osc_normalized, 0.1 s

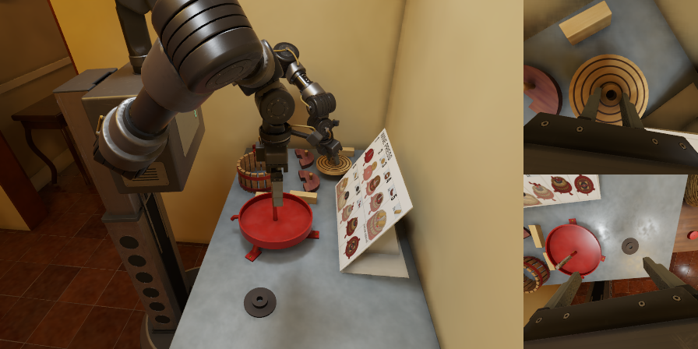R 381 -220 334, 0 0 -100, 0 -100 0, 110. L 614 299 69, 34 24 -91, 59 -81 0, 33. Base. Camera 384 -822 783, -5 82 -57, 100 2 -7

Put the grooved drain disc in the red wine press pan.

[0.000, 0.000, 0.000, 0.000, 0.000, 0.000, -1.00, -0.033, -0.047, 0.138, -0.001, 0.000, -0.043, 0.99, 0.000, 0.000, 0.000]
